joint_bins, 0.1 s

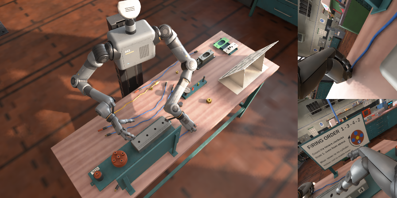R joints -15 44 -1 131 45 -36 72, 535 -243 1061, 38 81 -46, 90 -43 -1, 96, tips 17 -11 122, 29 104 124, 6 105 125, -13 40 67. L joints 44 30 -70 81 1 -83 70, 635 143 878, 8 47 -88, -98 -11 -15, 9, tips 14 -32 123, 25 -58 125, 6 -56 124, -13 -40 62. Torso joints 735. Base. Camera 1117 -395 2282, -50 23 -83, 46 89 -3

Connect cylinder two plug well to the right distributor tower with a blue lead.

133 127 123 128 118 123 129 207 128 130 128 128 125 128 128 125 128 128 128 128 128 131 130 134 129 125 125 0 127 129 129 128 128 128 128 128 128 128 128 127 128 128 128 128
